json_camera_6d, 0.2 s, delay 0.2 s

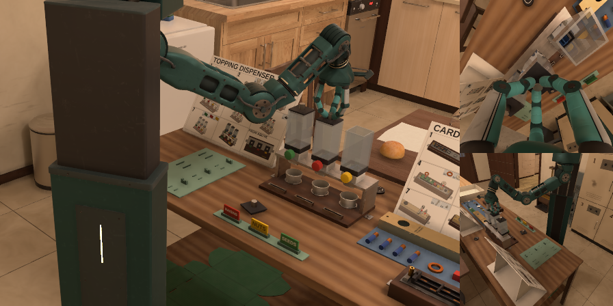R 291 -115 1686, -6 90 44, -46 37 -81, 11, tips 0 -11 151, 13 7 151, -13 8 151. Base. Camera 883, 6 -90 -43
{"arm": {"position": [0.291, -0.115, 1.686], "rotation": [0.888, 0.249, -0.387, -0.456, 0.369, -0.810], "gripper": 0.011, "thumb": [0.000, -0.011, 0.151], "index": [0.013, 0.007, 0.151], "middle": [-0.013, 0.008, 0.151]}, "base": [0.000, 0.000, 0.000]}

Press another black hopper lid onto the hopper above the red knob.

{"arm": {"position": [0.293, -0.113, 1.688], "rotation": [0.888, 0.248, -0.387, -0.456, 0.370, -0.809], "gripper": 0.000, "thumb": [0.000, 0.003, 0.143], "index": [-0.006, -0.002, 0.140], "middle": [0.006, -0.003, 0.139]}, "base": [0.000, 0.000, 0.000]}
